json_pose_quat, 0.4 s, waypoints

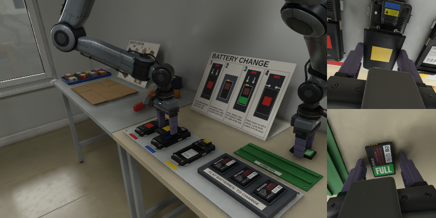R 502 -134 9, 0 0 -100, 95 30 0, 64. L 148 175 57, 0 0 -100, 18 -98 0, 66. Base. Camera -183 -577 489, 36 85 -40, 90 -42 -8
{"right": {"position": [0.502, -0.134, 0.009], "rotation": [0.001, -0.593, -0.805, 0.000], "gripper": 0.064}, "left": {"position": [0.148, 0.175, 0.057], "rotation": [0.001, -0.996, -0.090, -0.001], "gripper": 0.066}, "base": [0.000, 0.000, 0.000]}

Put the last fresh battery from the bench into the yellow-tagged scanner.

{"right": {"gripper": 0.035}, "left": {"gripper": 0.056}}
